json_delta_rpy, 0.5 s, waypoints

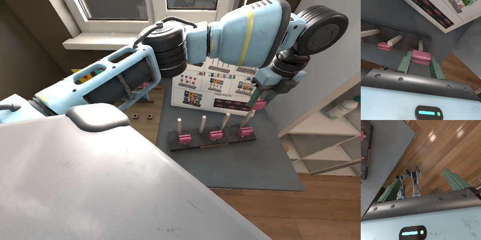R 375 -270 287, 1 1 -100, -1 -100 -1, 110. L 589 13 181, 0 1 -100, 73 -69 0, 43. Base. Head 38 54. Camera 191 45 481, 46 36 -81, 61 -79 0

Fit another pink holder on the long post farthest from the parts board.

{"right": {"position": {"x": -0.3, "y": 0.0, "z": 0.1}}, "left": {"position": {"x": 0.1, "y": 0.8, "z": -26.4}, "rotation": {"roll": 0.0, "pitch": 0.0, "yaw": 0.3}, "grip": 0.30}, "base": {"forward": -0.1, "left": -0.1, "turn_left": 0.0}}
